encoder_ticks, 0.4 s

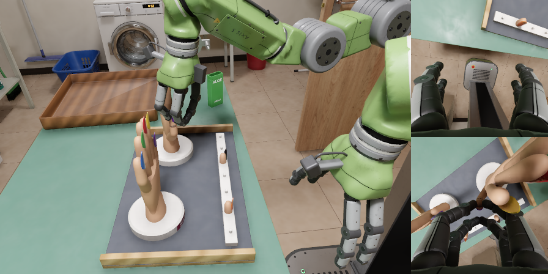R joints -16 9 59 54 58 -154 -157, 569 -89 1030, 13 -8 -99, -58 -82 -1, 6, tips 18 -11 145, 18 12 146, -18 4 146, -18 -5 145. L joints -1 -56 74 104 124 150 -139, 337 167 988, 14 -10 -99, 14 -98 12, 126, tips 18 74 147, 18 -74 147, -18 -74 147, -18 74 147. Torso joints 761. Base. Camera 543 454 1366, -5 -81 -59, -100 8 -3
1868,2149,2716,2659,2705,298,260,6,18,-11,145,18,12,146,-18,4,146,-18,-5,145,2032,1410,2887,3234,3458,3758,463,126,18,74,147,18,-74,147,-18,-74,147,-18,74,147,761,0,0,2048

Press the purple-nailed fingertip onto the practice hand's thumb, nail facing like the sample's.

1871,2157,2669,2672,2684,331,233,0,18,11,133,18,-22,126,-18,-27,124,-18,25,124,2032,1412,2893,3226,3455,3762,460,126,18,74,147,18,-74,147,-18,-74,147,-18,74,147,760,0,0,2048
